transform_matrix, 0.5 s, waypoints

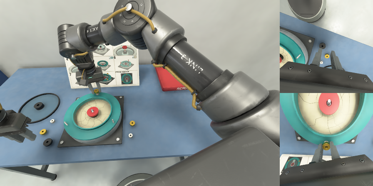R 594 17 82, 0 0 -100, 6 100 0, 23. L 429 282 105, 0 0 -100, 22 97 0, 28. Base. Camera 122 -30 527, 62 -26 -74, -39 -92 0
right matrix: -0.998 0.055 -0.002 0.594 0.055 0.998 0.000 0.017 0.002 0.000 -1.000 0.082; gripper: 0.023
left matrix: -0.974 0.225 0.001 0.429 0.225 0.974 -0.003 0.282 -0.002 -0.003 -1.000 0.105; gripper: 0.028
base: 0.000 0.000 0.000

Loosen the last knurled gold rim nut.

right matrix: -0.454 -0.891 -0.003 0.595 -0.891 0.454 -0.003 0.017 0.004 0.001 -1.000 0.082; gripper: 0.000
left matrix: -0.974 0.224 0.000 0.429 0.224 0.974 -0.003 0.282 -0.001 -0.003 -1.000 0.104
